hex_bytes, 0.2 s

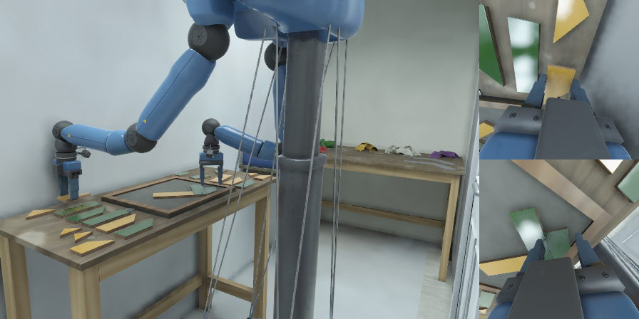R -110 349 1376, 1 100 0, 98 -1 21, 62. L -598 354 1180, 0 100 0, -85 0 53, 49. Base. Camera 388, 0 18 98, 100 -2 0

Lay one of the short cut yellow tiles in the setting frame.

9A28587AB8037FB8C256E67C75A77B8097FE89E94A800800800
